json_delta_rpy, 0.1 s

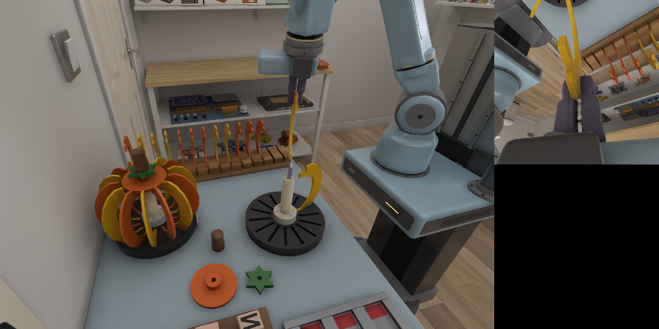R 464 55 1126, -5 -14 -99, 93 -37 0, 4. Camera 705 519 1311, -24 -79 -56, -96 28 1

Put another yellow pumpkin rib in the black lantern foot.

{"arm": {"position": {"x": -0.4, "y": -0.8, "z": -7.8}, "grip": 0.00}}
